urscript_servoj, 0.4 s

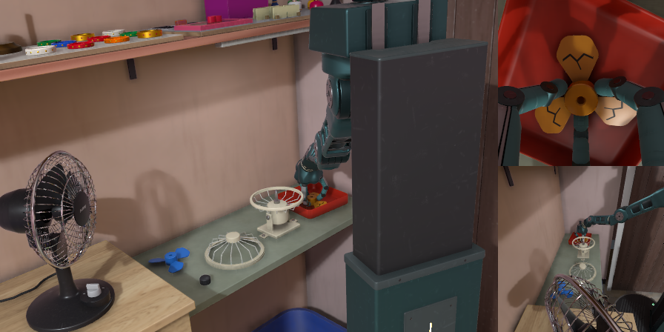R joints 17 47 28 30 -27 127, 693 -179 807, 23 -17 -96, -96 -18 -20, 37, tips 0 -26 152, 23 13 152, -23 13 152. Torso joints 690. Base. Camera -799 524 1549, 89 -29 -34, -33 -94 -9
servoj([0.3022, 0.8181, 0.4874, 0.5269, -0.4670, 2.2231])
rq_move(192)
set_thumb([0.000, -0.026, 0.152])
set_index([0.023, 0.013, 0.152])
set_middle([-0.023, 0.013, 0.152])
set_torso([0.690])
set_base([0.000, 0.000, 0.0000])

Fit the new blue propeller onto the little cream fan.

servoj([0.3093, 0.7218, 0.8232, 0.4229, -0.6841, 2.3412])
rq_move(166)
set_thumb([0.000, -0.034, 0.152])
set_index([0.030, 0.017, 0.152])
set_middle([-0.029, 0.018, 0.152])
set_base([0.000, 0.000, 0.0001])
